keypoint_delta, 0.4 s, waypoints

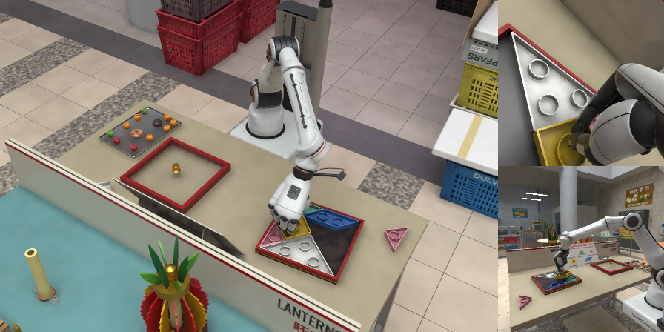R 169 1302 1181, -2 99 14, -47 11 -87, 0, tips 21 57 176, 24 74 177, 9 64 89, -15 61 79, -31 59 72. Base. Camera 1348, 2 66 75, 100 -2 0

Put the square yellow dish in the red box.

R494509518511504476507501468t501512496i502489496m500499500r500500500l501500500 B500500500
